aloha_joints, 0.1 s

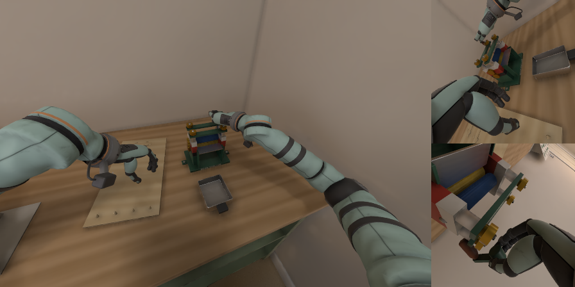R joints 55 50 -28 106 41 -47 -30, 671 -176 204, 96 -21 -21, 23 97 6, 16, tips 13 24 104, 20 51 105, 6 53 105. L joints 75 56 -40 124 102 -100 69, 460 85 162, 0 0 -100, -76 65 0, 30, tips 12 -18 105, 20 -61 105, 5 -61 105. Torso joints 203. Base. Camera 175 -23 475, 75 -22 -63, -24 -97 4
[1.302, 0.981, -0.694, 2.173, 1.773, -1.737, 1.208, 0.37, 0.012, -0.018, 0.105, 0.020, -0.061, 0.105, 0.005, -0.061, 0.105, 0.960, 0.877, -0.485, 1.845, 0.708, -0.812, -0.527, 0.19, 0.013, 0.024, 0.104, 0.020, 0.051, 0.105, 0.006, 0.053, 0.105, 0.203, 0.000, 0.000, 0.000]

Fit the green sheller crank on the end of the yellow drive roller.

[1.302, 0.981, -0.694, 2.174, 1.773, -1.737, 1.209, 0.37, 0.012, -0.019, 0.105, 0.020, -0.061, 0.105, 0.005, -0.060, 0.105, 0.988, 0.892, -0.490, 1.826, 0.740, -0.809, -0.538, 0.01, 0.015, 0.041, 0.099, 0.018, 0.040, 0.102, 0.005, 0.046, 0.102, 0.203, 0.000, 0.000, 0.000]
